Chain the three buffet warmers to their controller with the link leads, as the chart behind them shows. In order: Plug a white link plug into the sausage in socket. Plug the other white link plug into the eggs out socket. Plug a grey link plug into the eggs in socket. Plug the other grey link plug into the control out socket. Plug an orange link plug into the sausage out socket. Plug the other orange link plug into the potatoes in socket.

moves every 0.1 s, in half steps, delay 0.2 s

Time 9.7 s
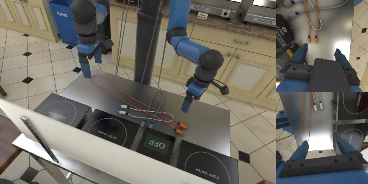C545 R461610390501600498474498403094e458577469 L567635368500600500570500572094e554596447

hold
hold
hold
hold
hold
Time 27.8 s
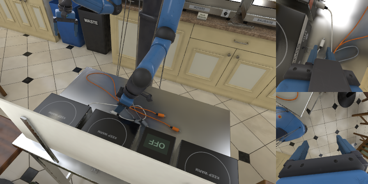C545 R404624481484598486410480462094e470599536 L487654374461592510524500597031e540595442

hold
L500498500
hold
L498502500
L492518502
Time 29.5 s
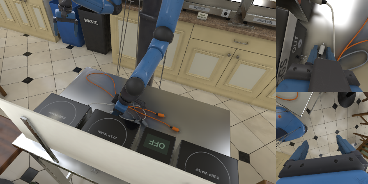C545 R403624482484598486410480462094e470599536 L483665376462592511527500596031e537594440

hold
hold
hold
L500498500
L500488504500492502500
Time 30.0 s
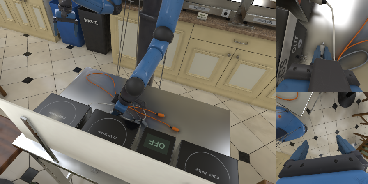C545 R403624482484598486410480462094e470599536 L483665376462592511527499596014e537594440

L500476510500484502500
L500476510500474500500
L498482506500466500500
L498488504500464500500
L500490502500464500500
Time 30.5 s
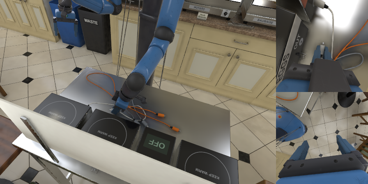C545 R403624482484598486410480462094e470599536 L482661377460592505512500599014e540596447

L500488500500464500500
L500488500500462500500
L500488504500462500500
L500488502500464500500
L500488502500464500500
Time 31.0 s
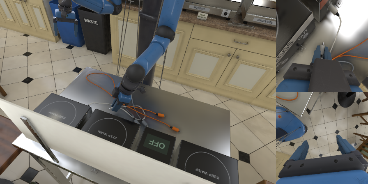C545 R403624481484598486410480462094e470599536 L482658378461592491476500597014e543598454

L498486502500464500500
L498490502500464500500
L496492500500464500500
L494496496500462500500
L492502494500462500500
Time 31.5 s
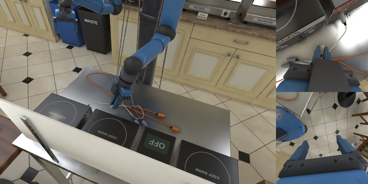C545 R403624482484598486410480462094e470599536 L482655378466592479447500585014e544599458

L494506494500464500500
L496508492500464500500
L496508492500464500500
L496508492500464500500
L496510492500466500500
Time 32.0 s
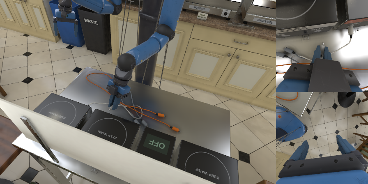C545 R403624482484598486410480462094e470599536 L480656376477592468418500558014e542599458

L494510492500470500500
L496508496500480500500
L498504498
hold
hold
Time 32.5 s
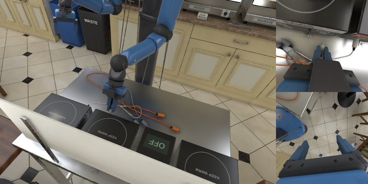C545 R403624482484598486410480462094e470599536 L479659374486592463406500535014e539598456

L500498500
hold
L498500494
L499500478
L498500466
L493500468
